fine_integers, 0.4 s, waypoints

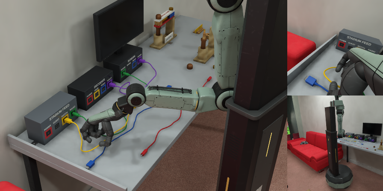R 343 361 43, -13 37 -92, 94 34 0, 18, tips 22 30 129, 23 83 131, 8 53 90, -13 48 79. Base. Camera -642 1056 1073, 60 -58 -56, -70 -72 0
34292,36056,4276,-15980,-22896,-3335,1827,2206,3028,12894,2309,8275,13052,803,5253,8971,-1321,4848,7937,0,0,0

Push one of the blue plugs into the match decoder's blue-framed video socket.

31026,38878,4121,-17039,-22188,-3548,1830,2223,3022,12913,2312,8281,13048,804,5255,8985,-1323,4796,7960,11,0,-4
